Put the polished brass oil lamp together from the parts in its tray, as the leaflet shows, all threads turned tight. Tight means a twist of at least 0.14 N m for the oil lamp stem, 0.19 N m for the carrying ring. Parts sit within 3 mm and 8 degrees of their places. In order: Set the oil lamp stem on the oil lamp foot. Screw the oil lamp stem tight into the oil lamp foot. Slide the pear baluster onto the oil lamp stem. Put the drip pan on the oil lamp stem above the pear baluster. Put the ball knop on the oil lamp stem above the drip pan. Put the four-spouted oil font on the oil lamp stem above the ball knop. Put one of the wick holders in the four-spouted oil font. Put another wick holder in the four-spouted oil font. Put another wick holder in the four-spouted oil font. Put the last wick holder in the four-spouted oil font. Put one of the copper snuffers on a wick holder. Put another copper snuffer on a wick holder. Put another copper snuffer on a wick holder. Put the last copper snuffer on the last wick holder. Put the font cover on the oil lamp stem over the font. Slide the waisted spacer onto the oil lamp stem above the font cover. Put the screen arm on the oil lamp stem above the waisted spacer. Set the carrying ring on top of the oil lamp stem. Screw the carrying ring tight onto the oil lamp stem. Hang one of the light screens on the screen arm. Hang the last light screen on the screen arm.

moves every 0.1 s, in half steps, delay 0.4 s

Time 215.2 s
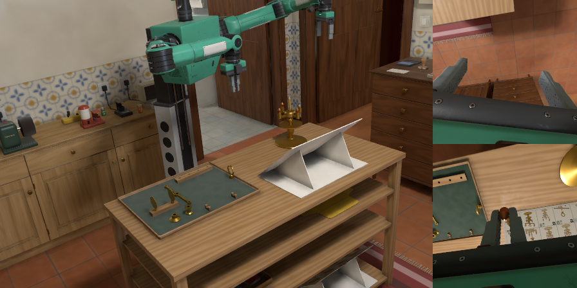C523 R515640718499600500583501556014e442584656 L636609815499600500472500596110e590577892

R615512559e611506564
R613524560502500498500
R609538558
R604552557
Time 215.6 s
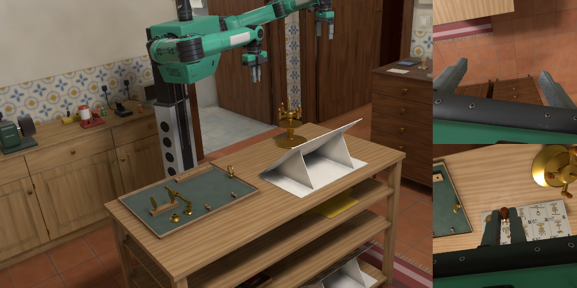C523 R540636731499600500582501557014e470579665 L636609815499600500472500596110e590577892

R598564553
R589576549
R583588545
R570594537
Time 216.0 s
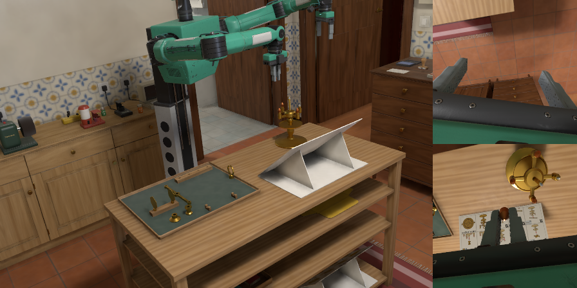C523 R564642744498600501582501557014e492581679 L636609815499600500472500596110e590577892

R556594529
R537576517
R521556509
R508528501
